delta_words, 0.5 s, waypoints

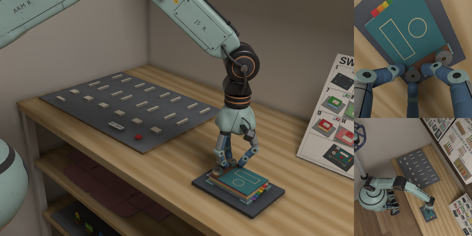R 147 525 835, 1 100 -1, -95 1 32, 29, tips 0 -23 146, 19 12 146, -20 11 147. Base. Camera 580, 1 44 90, 100 -2 0

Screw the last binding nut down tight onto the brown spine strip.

R up 1 ccw 3 close 9t500504500i496498500m504498500 B500500500
